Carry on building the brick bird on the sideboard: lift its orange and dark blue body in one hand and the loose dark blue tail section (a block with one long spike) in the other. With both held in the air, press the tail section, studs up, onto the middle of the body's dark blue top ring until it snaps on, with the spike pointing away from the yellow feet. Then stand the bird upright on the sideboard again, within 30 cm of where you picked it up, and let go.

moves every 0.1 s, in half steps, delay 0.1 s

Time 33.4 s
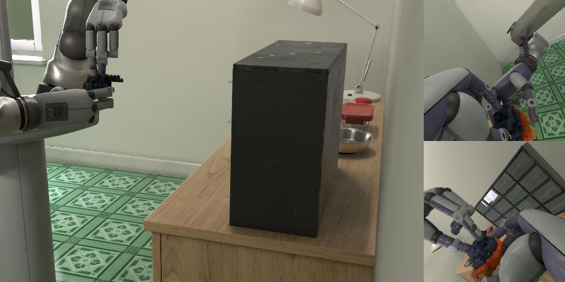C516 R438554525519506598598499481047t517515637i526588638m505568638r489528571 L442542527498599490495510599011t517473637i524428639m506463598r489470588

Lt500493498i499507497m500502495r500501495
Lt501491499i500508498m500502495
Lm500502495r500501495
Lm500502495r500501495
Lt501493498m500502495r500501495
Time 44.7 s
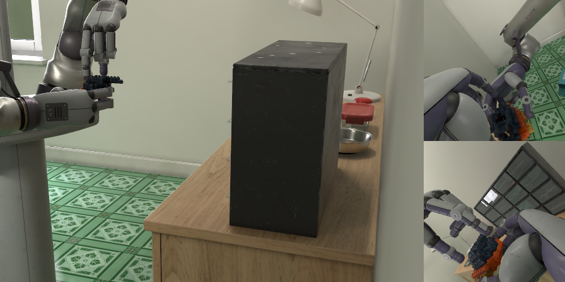C516 R438554525519506598598499481047t517515637i526588638m506568638r489528571 L441543528498600492502508600054t517501637i527397638m506463598r489469588

L498506500
L500514500
L500516498
L500514498
L500514500
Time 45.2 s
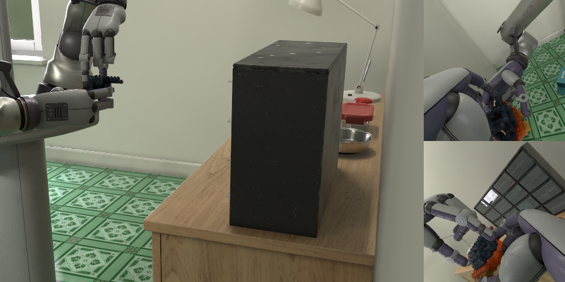C516 R438554525519506598598499481047t517515637i526588638m505568638r489528571 L440546528498600492502508600054t517501637i527397638m505463598r489469588

L500516500
hold
hold
hold
Lt500494500i500505500
hold
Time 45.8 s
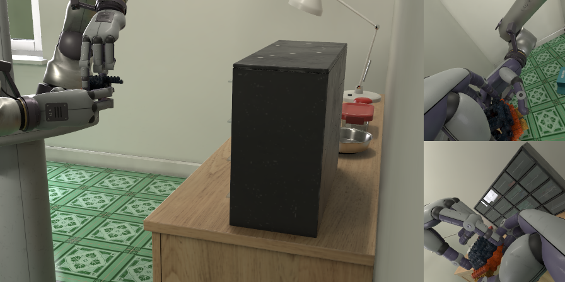C516 R438554525519506598598499481047t517515637i526588638m505568638r489528571 L440548528498600492502508600054t517501637i527397638m505463598r489469588

Lt500494500i500505500
Lt500494500i500505500
Lt500494500i500505500
Lt500494500i500501500
Li500505500m500501499r500500499
Lt500489500i499512500m500502495r500501495
Lt501484499i499518499
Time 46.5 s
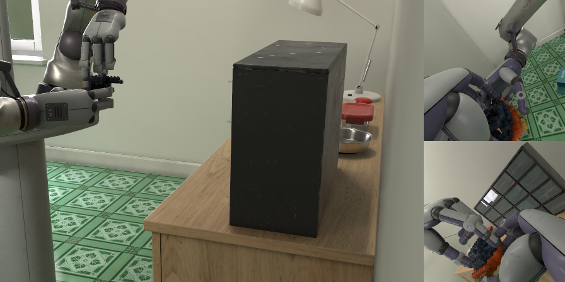C516 R438554525519506598598499481047t517515637i526588638m506568638r489528571 L440548528498600492502508600043t517493637i527403638m506463598r489469588

Lm500502495r500501495
Lt501482499i498518499m500502495r500501495
Lm500502495r500501495
Lm500502495r500501495
Lm500501495r500501495
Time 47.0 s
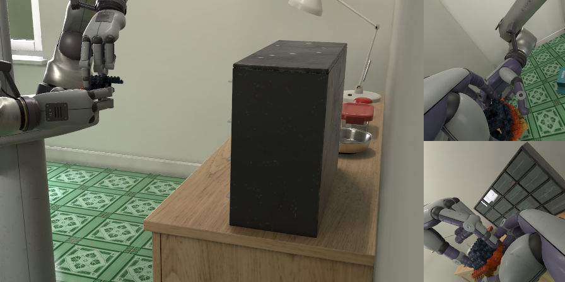C516 R438554525519506598598499481047t517515637i526588638m505568638r489528571 L440548528498600492502508600039t516492636i526405638m506467590r489471580

Lm500501495r500501495
Rt502516498i500492499m500490496 Lm500501495r500500495
Rt499500500i500499500m500499500 Lm500501495r500500495
Rt500499500i500501500m500501500
Rt500499500i500502500m500502500 Lt502482500m500500497
